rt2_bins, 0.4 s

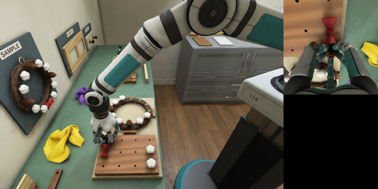R 641 -290 71, 0 0 -100, 20 -98 0, 28, tips 0 -21 147, 21 -7 147, 13 18 148, -13 18 147, -21 -7 147. Base. Camera 657 154 649, -31 -72 -62, -92 40 -1

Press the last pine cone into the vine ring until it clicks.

0 128 127 137 128 128 128 239 128 138 121 112 133 117 119 115 117 137 115 117 143 133 117 128 128 128
